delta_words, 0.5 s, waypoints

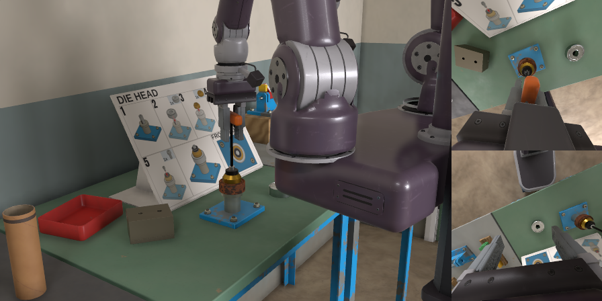R 210 214 1102, 0 100 0, -75 0 -66, 94. L 8 266 1010, -1 100 0, 93 1 38, 22. Base. Camera 456, -1 29 96, 100 2 0

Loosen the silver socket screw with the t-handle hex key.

R left 1 tipaway 0 L right 2 down 2 away 2 ccw 60 close 21 B501500500
